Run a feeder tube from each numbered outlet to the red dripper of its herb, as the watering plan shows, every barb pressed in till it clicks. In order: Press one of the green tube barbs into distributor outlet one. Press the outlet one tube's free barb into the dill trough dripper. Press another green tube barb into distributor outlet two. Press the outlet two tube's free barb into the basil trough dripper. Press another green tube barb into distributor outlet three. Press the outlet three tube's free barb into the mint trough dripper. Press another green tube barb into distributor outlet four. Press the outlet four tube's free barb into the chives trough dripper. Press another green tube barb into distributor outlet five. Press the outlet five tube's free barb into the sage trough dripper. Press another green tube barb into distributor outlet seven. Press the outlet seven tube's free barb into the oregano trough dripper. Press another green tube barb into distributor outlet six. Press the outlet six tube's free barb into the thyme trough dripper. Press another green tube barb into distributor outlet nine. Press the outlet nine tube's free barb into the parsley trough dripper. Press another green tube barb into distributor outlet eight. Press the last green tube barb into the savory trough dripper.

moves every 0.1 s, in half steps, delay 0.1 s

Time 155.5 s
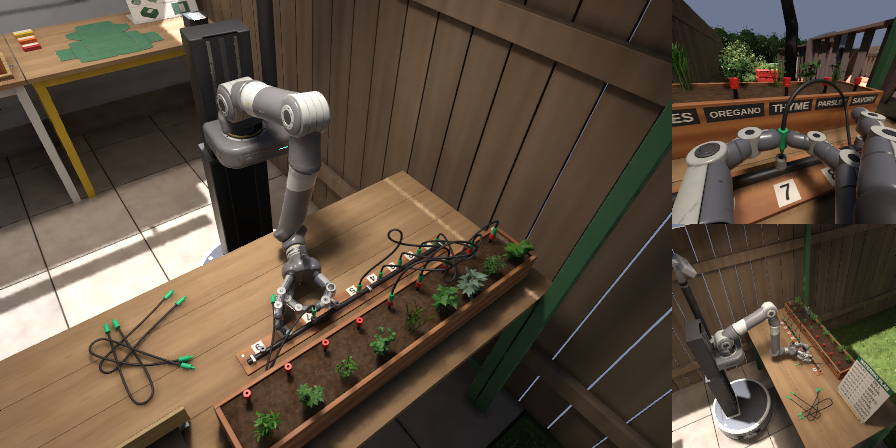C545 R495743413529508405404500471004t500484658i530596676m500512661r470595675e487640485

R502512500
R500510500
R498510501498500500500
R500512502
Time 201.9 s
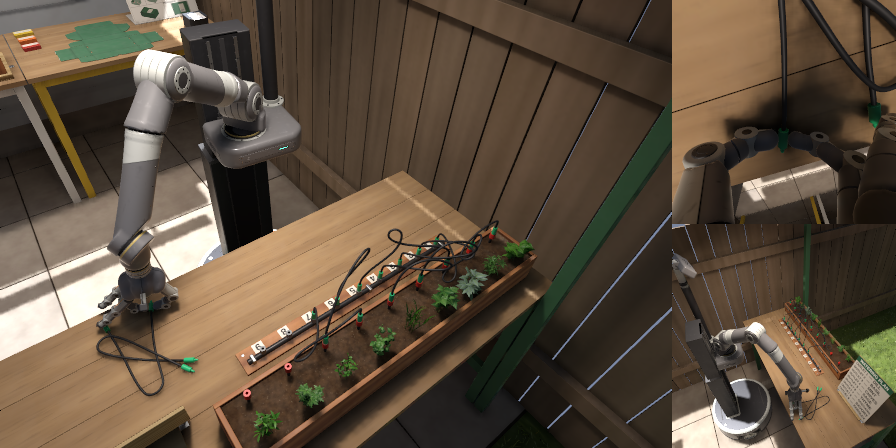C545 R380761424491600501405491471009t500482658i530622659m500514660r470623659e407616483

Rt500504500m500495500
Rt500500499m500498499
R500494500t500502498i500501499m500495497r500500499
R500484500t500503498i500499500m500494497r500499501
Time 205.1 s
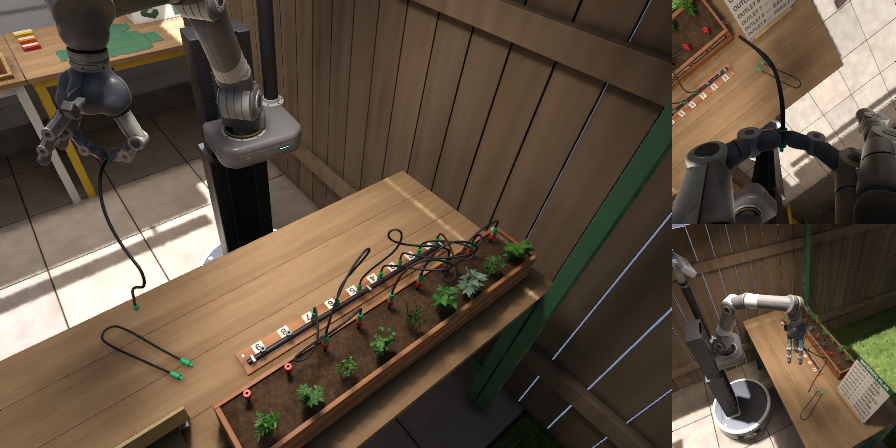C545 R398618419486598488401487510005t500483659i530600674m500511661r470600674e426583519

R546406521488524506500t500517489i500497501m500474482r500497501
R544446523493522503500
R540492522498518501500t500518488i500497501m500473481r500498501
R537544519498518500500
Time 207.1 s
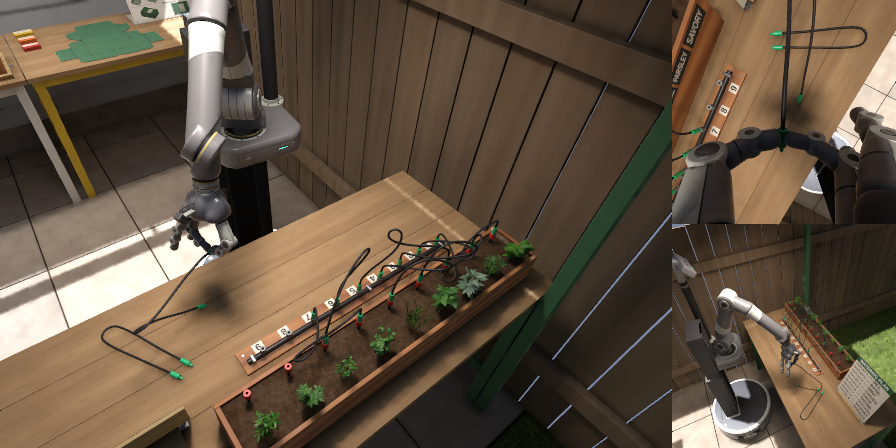C545 R430714431497596473413510548005t500484659i530595676m500511661r470595676e432581523

R525600473482500498500
R534570461479490503500
R541540448473478508500
R545520441467464511500
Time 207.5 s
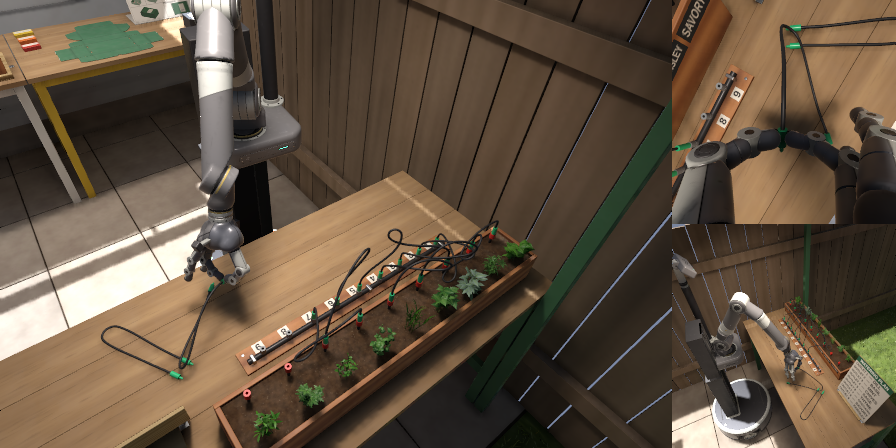C545 R437731423498591458409516539005t500484659i530595676m500511661r470595676e438588509

R548510435465454510500
R546508433461452507500
R543508432458452505500e502536449
R544510436457454500500
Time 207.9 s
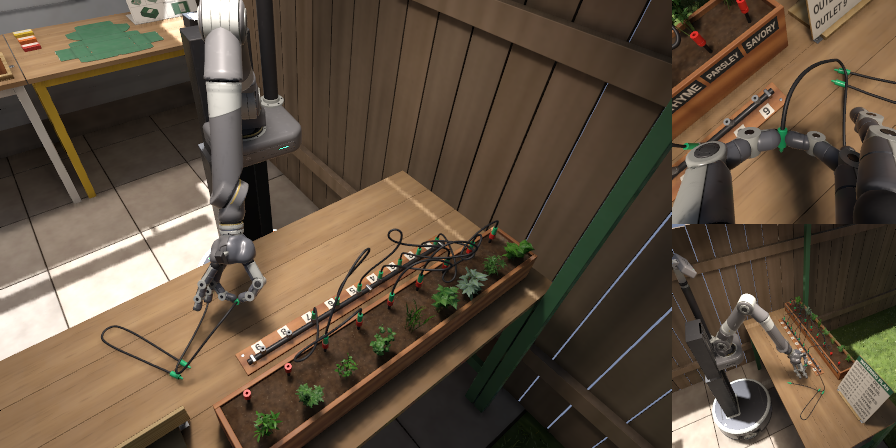C545 R448733408512576436401516501005t500484659i530595676m500511661r470595676e441594500

R545510439456458496500
R538512441455468491500
R532516450455480490500
R526520459453492491500
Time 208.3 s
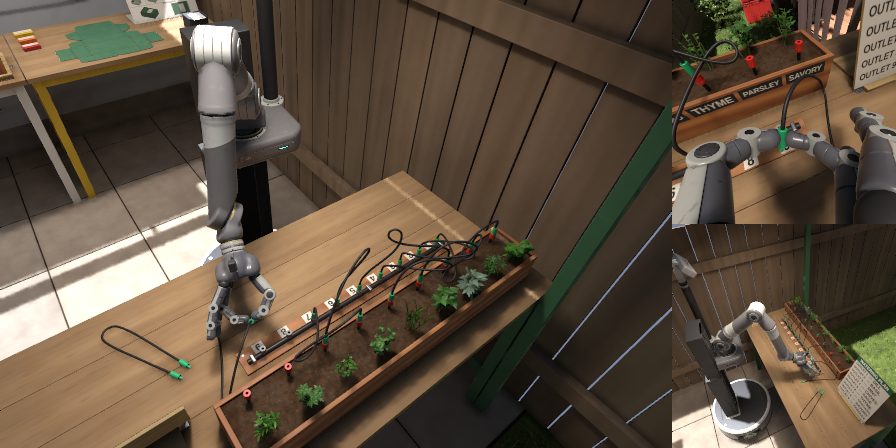C545 R457735396532552421405516472005t500484659i530595676m500511661r470595676e437607486

R522524468452500495500
R516526475455504500500e500598436
R513528480456506504500
R509524486462506505500
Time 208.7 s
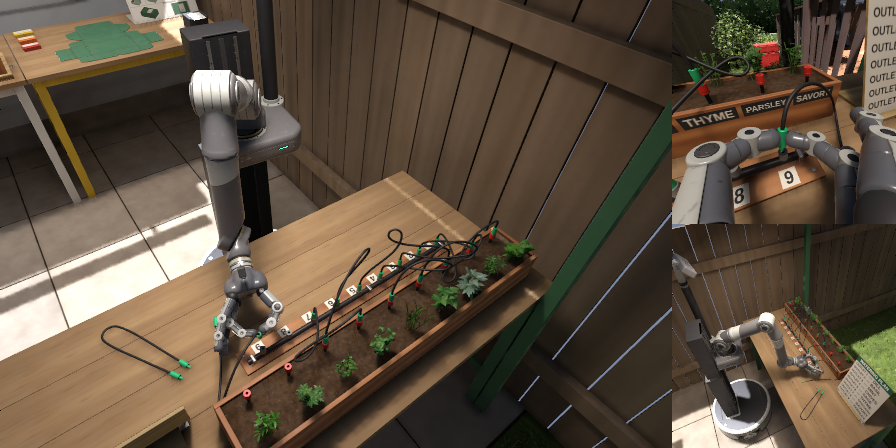C545 R462740391531523408405507469005t500484659i530595676m500511661r470595676e437627472

R504520491472506506500
R501512494483504502500
hold
hold
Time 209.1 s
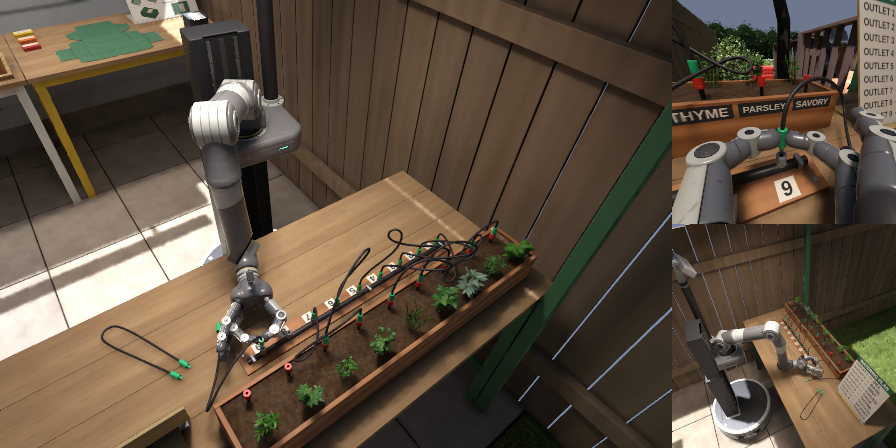C545 R462743389528511405404501472005t500484659i530595676m500511661r470595676e435637468

R498500500
hold
R500506498498500501500
R501512496496500501500
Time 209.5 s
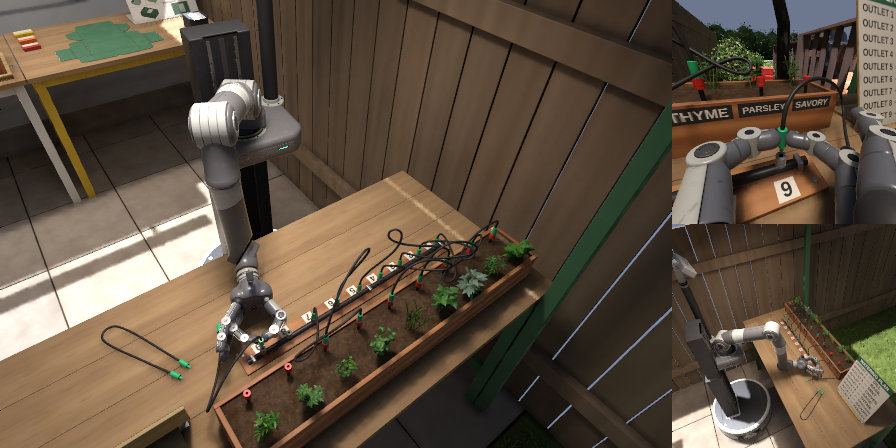C545 R462743389528510405404500472005t500484659i530595676m500511661r470595676e435638467

R500512498
R498508500
R498508500498500500500
R500512500
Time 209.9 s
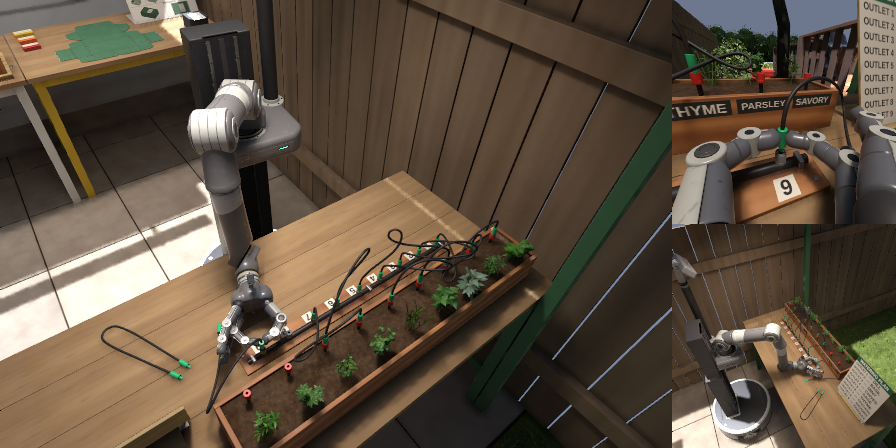C545 R462745389528509404404500472005t500483659i530595676m500511661r470595676e434642466

R500514502496500499500
R497516503494500499500
R497520503496500499500
R497524503496500499500
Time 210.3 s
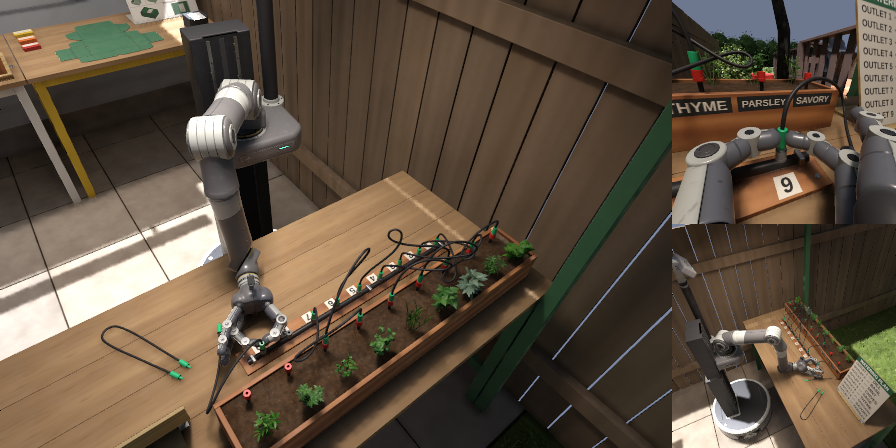C545 R462747389529504404404500471005t500483659i530595676m500511661r470595676e433646465

R497530503
R498534501
R498528501
hold
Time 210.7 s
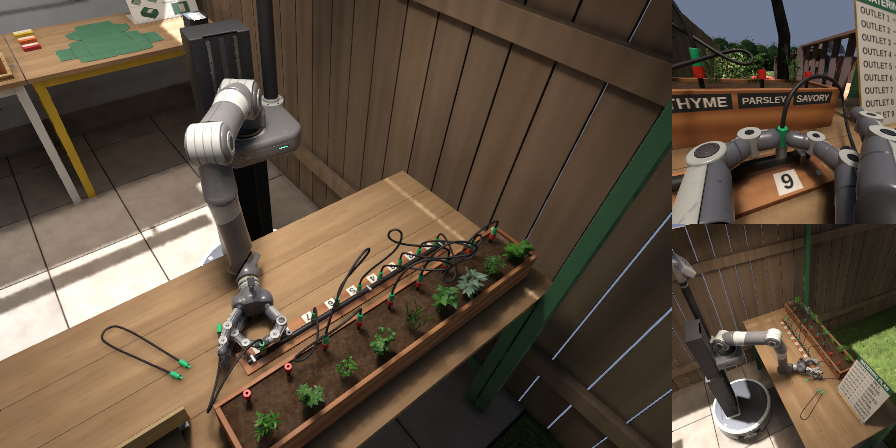C545 R462748389529502404404499471004t500484659i530595676m500511661r470595676e432650464

hold
hold
R498514501e508502500
R498506501t500514491m500479486
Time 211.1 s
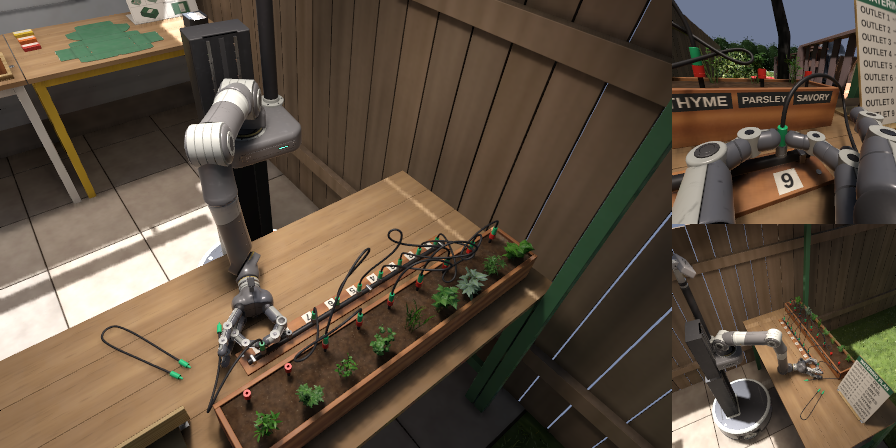C545 R462748389529503404404500471004t500484659i530595676m500511661r470595676e432649464

R498504501t500505497m500492496
R498502501t500499500m500501500
Rt500498500m500502500
Rt500496500m500504500
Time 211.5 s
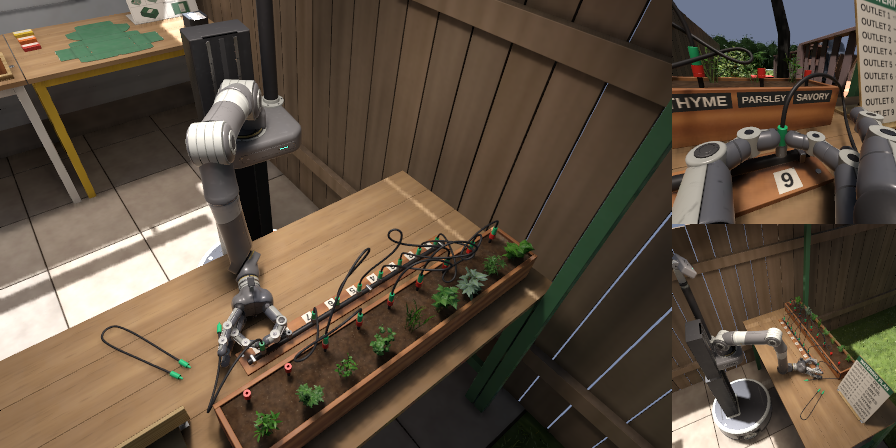C545 R462749390529504404404500471006t500483659i530595676m500512661r470595676e432648464

R500502502t500495500m500505500
R499500504t500490499i500515492m500510499r500514493
R497496514t500494499i500520489r500520489
R495492523t500497499i500520488m500506500r500522486
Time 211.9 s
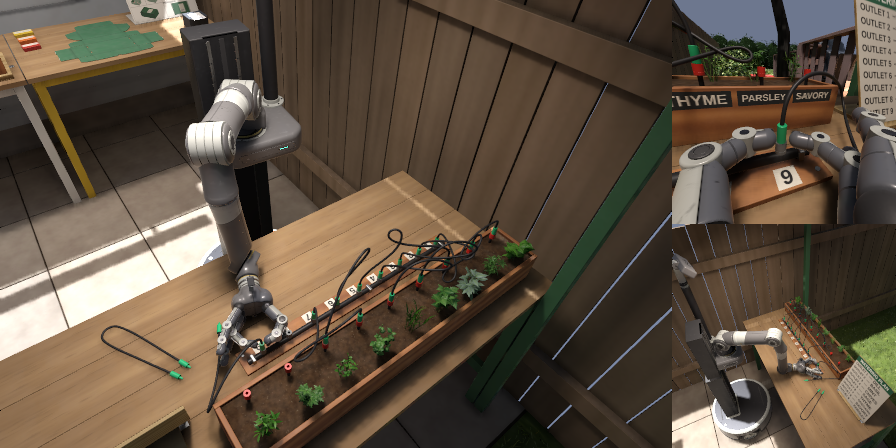C545 R462749391529504404404500471022t500475658i530606671m500520660r470605671e432648464

R496490528504500501500i500516489r500516489
R499488533508500502500t500501500i500511491r500512491
R508488545516500504500i500508493r500507494
R517486557525500508500r500503497
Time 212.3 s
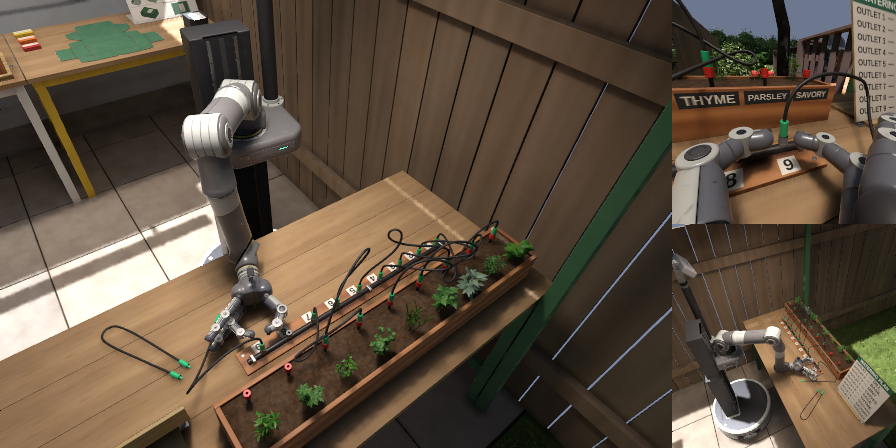C545 R462746399528511405404500472024t500475658i530621661m500522660r470623658e432641467

R524480565533500510500i500503497e552400543
R522478563538500511500i500503497r500503497e558388559
R509480541534500512500r500503497
R490484518526500512500i500503497
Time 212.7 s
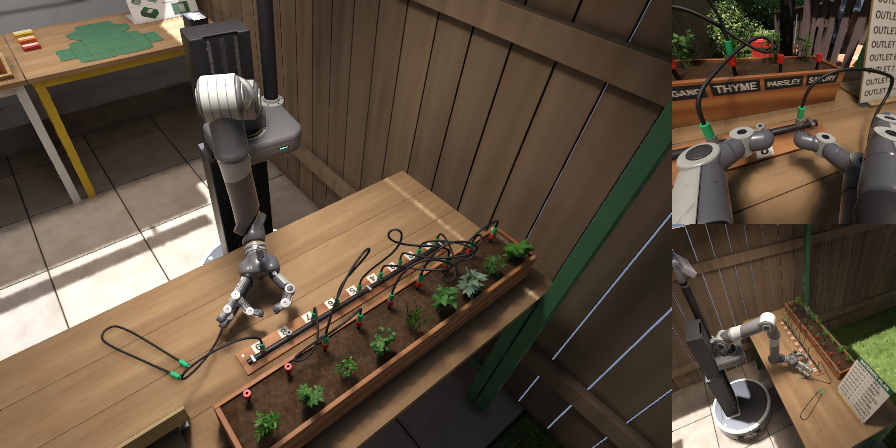C545 R466742412527536411404500471024t500475658i530619662m500522660r470620661e442619477

R479492501528502513500i500503497
R476496496531502516500i500503497r500503497
R474498496533502516500i500503497
R471500493535504516500r500503497
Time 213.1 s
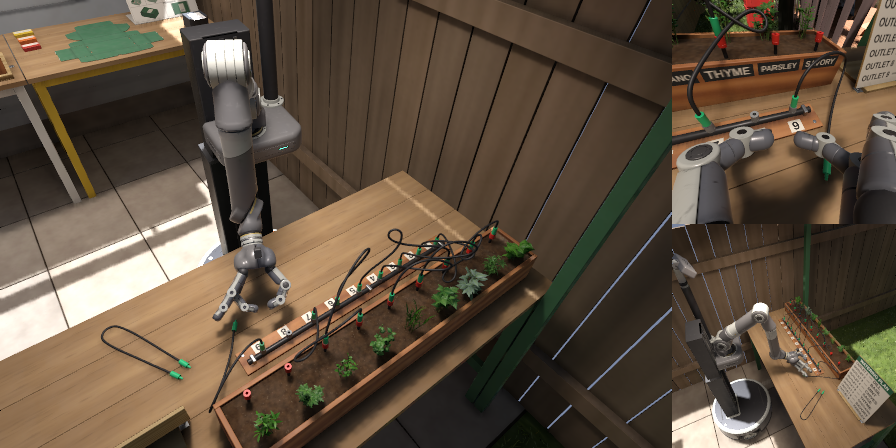C545 R460742412521557421404496472024t500475658i530616664m500522660r470618663e444606488

R467502490535506516500i500505496r500507494
R465502490535506516500
R463502491538506515500
R460502489538506513500i500505496r500503497
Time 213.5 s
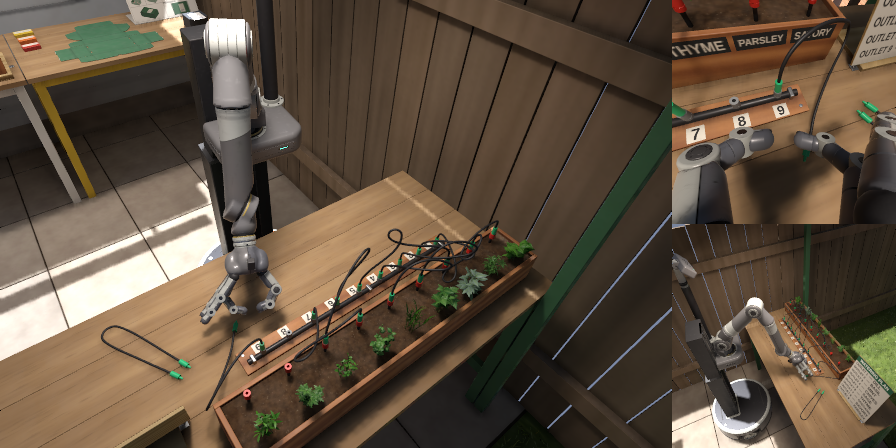C545 R452743410510578438404492474024t500475658i530620661m500522660r470624658e444599494

R458504488538506513500i500505496
R455504490538506513500
R457504490538506511500
R457504490539508509500i500502498
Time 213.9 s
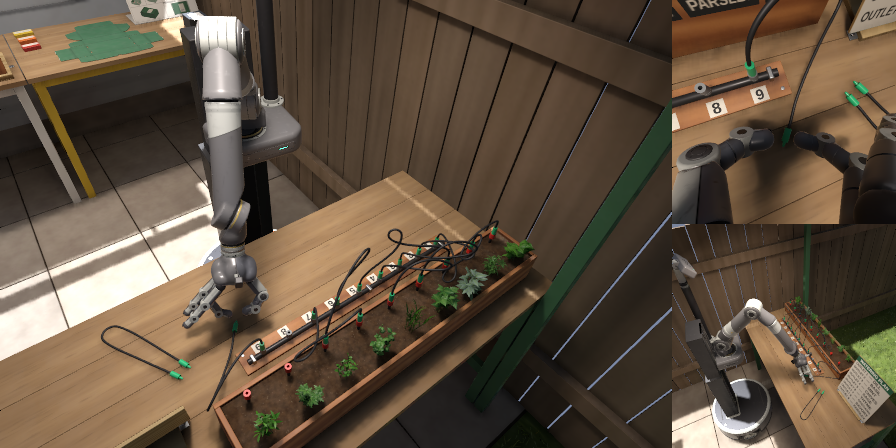C545 R442744408500593462403490476024t500475658i530623659m500522660r470624657e438600493

R459506490541508510500
R461506491541506510500
R467508492537506507500
R471508493532506505500
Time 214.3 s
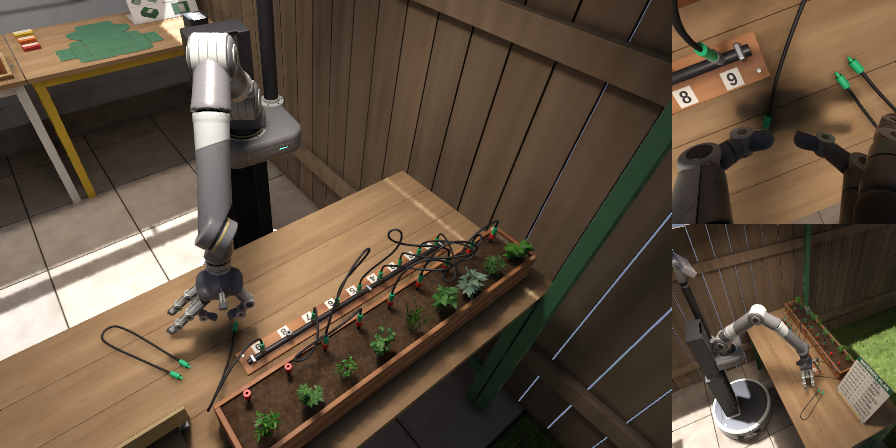C545 R433745407493599491403491478024t500475658i530623659m500522660r470625657e435608485

R480510497521502505500
R492510500512500503500e492522482
R498506501
R498502500
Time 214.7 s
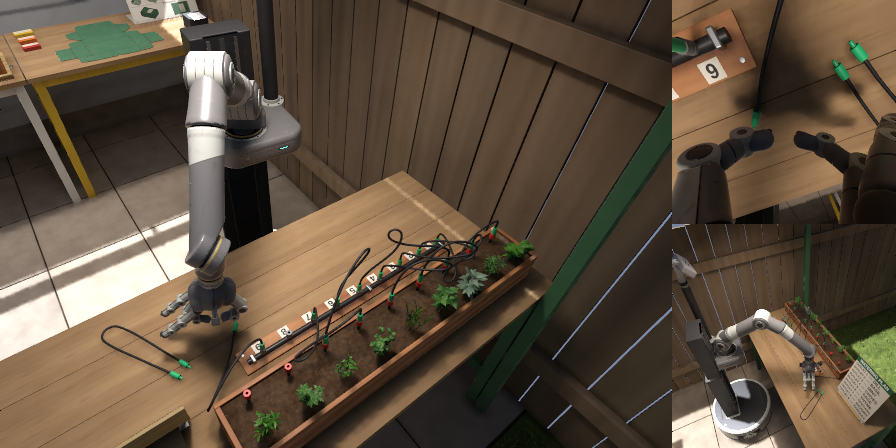C545 R431747407491600502403491478024t500475658i530623659m500522660r470625657e434614480

hold
hold
R504504501498502500500
R512508501496508499500
R534518506490520498500
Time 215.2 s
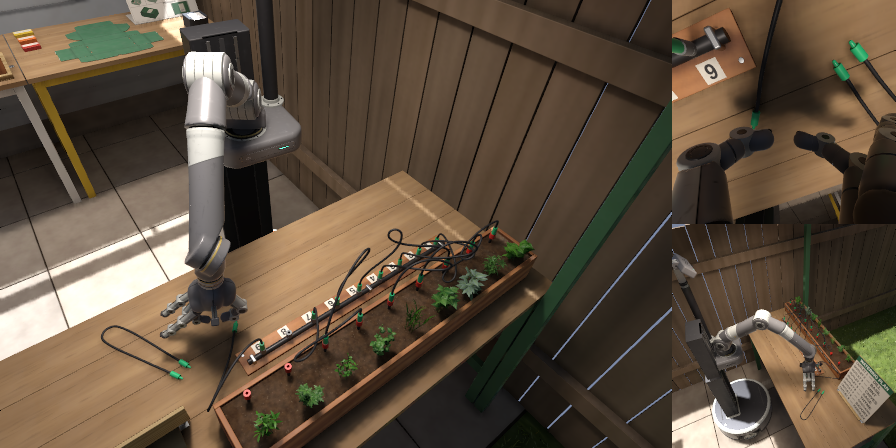C545 R431748407491600501402491480024t500475658i530623659m500522660r470625657e434614480

R551526510484528498500
R545526510486522499500
R527522506492514500500t500503500i500502498m500497500
R510524502t500503499i500501499m500496498r500499501
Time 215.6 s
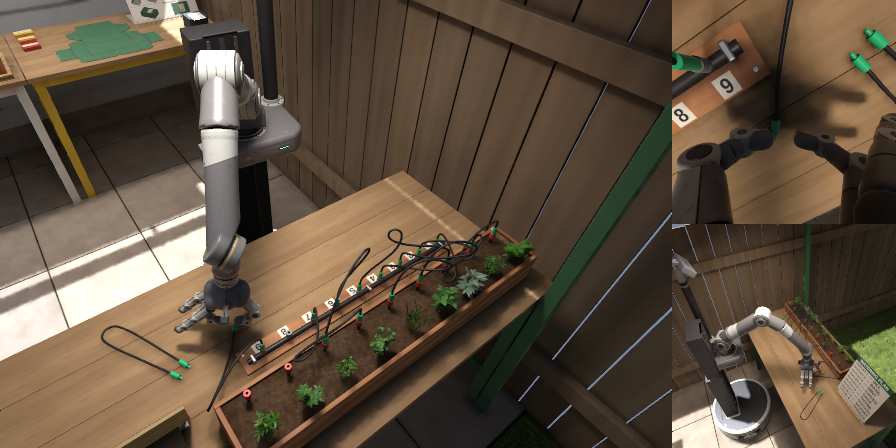C545 R440753408491599493400491497023t500476658i530623659m500522660r470625657e441613481

R502526500t500503500i500502498m500497500r500501500
R500526500t500503499i500501499m500495498r500498502
R500524502t500502500i500503497m500498501r500500499
R500518502t500504500i500503497m500496500
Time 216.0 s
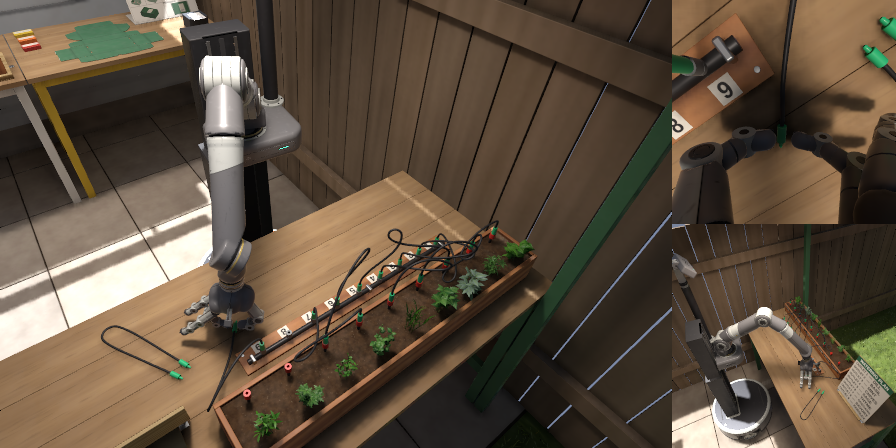C545 R441759408491599493400491499016t500479658i530622660m500518659r470624658e442617479

R500510500m500496501r500502498
Rt500504500m500495500
Rt500504500m500495500
Rt500504500m500495500
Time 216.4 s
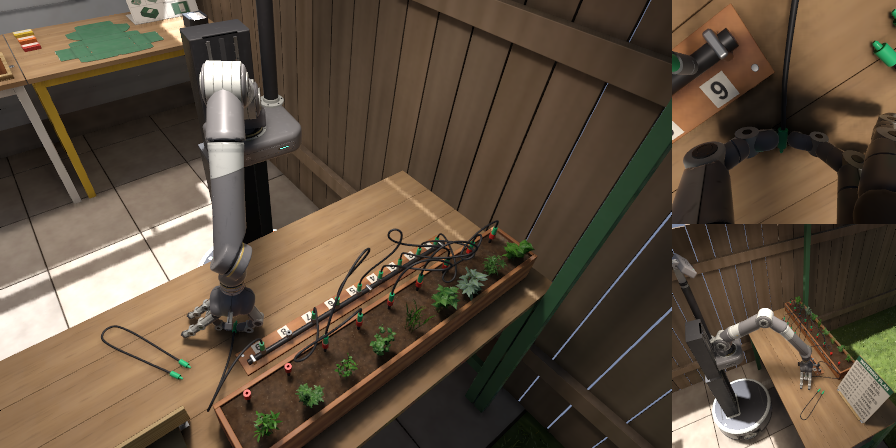C545 R441761408491599493400491499008t500482658i530621660m500513660r470621660e442617478

Rt500502498i500503497m500495497r500503497
Ri500501499r500501499
Rt500503498m500494497
R500492500i500501499r500501499
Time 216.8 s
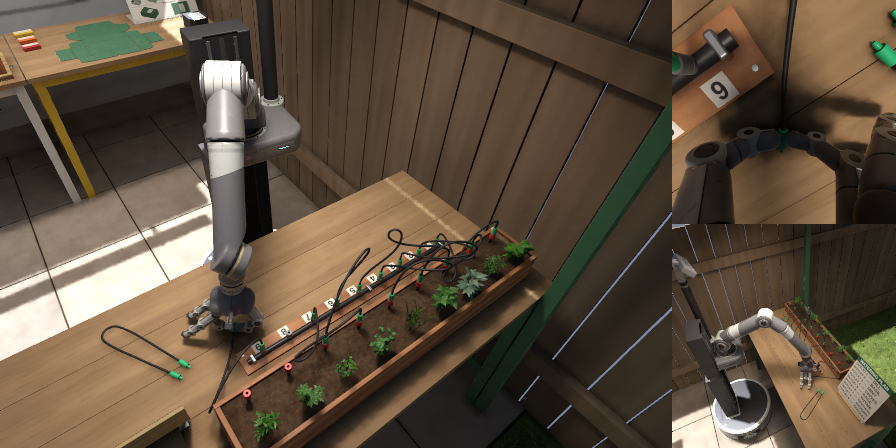C545 R441760408491599493400491499006t500483658i530620661m500512660r470620661e442617478

R500484500i500501499r500501499
R500472500
R500468500
R500478500
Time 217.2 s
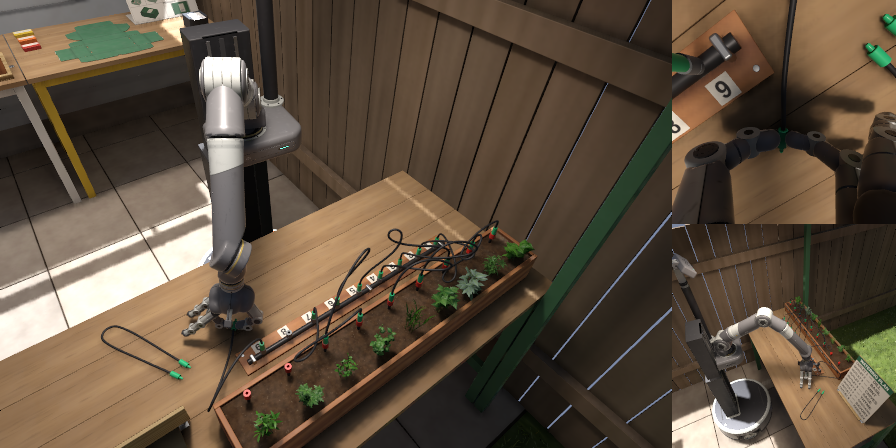C545 R441756408491599493400491499005t500483658i530618663m500512660r470618663e442614481

hold
hold
hold
hold
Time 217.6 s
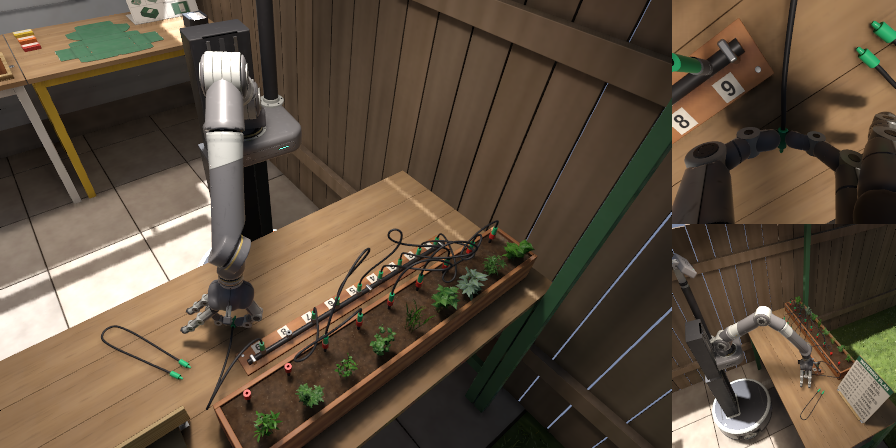C545 R441754408491599493400491499005t500483658i530618663m500512660r470618663e442614481

hold
R506482499494498499500
R512464501486498497500
R518452500475494494500
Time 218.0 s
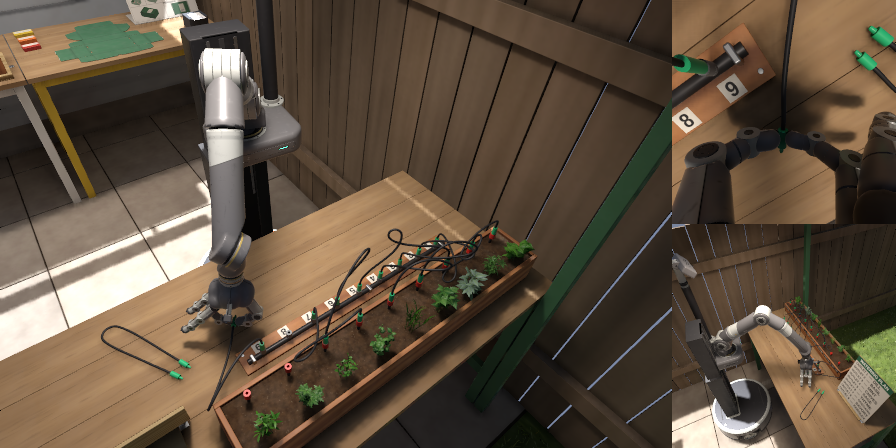C545 R442750408492599488400492498005t500483658i530618663m500512660r470618663e442610484

R523450499463488493500
R529448501459486490500
R533448501457486490500
R531446499455486490500
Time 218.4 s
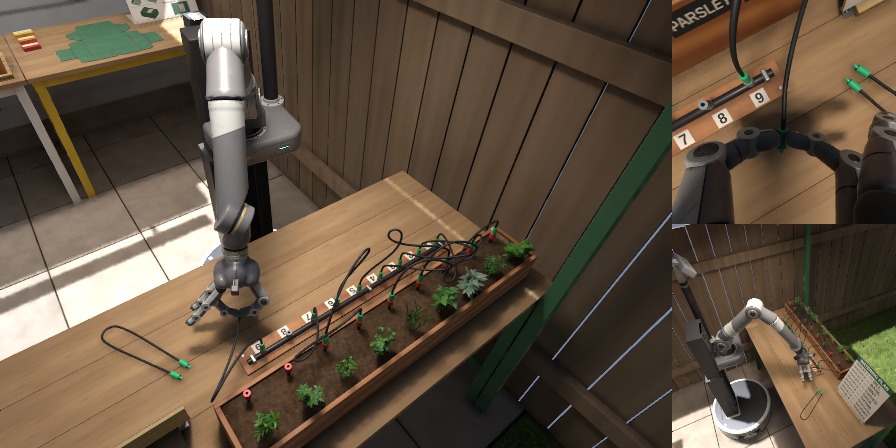C545 R448739407501591458401497490005t500483658i530618663m500512660r470618663e442598496

R533446499457486490500
R533446499457486490500
R531448497457486490500e505484524
R530452495457488490500t500504498i500502499m500493496r500502499
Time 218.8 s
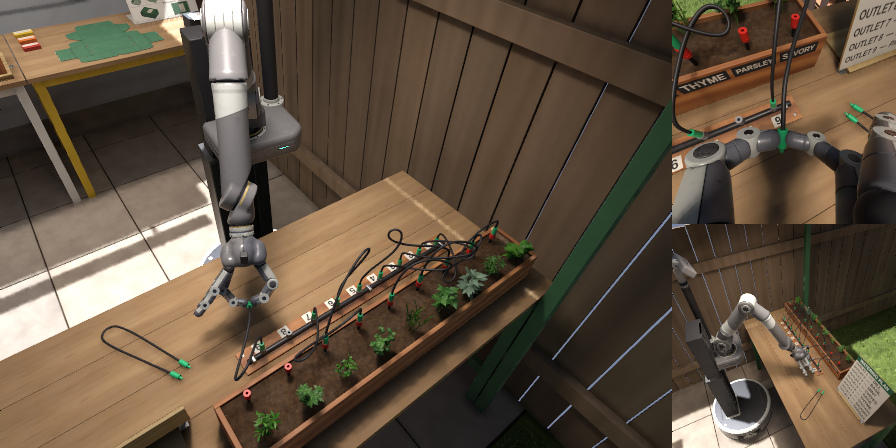C545 R456726406513572432402499480005t500483658i530618663m500512660r470618663e442591504

R530456493458488488500
R526458487458490488500t500505497i500501499m500491495r500501499
R522462485459492490500t500506497i500498501r500498501
R529464474463494491500i500496503m500490494r500496503
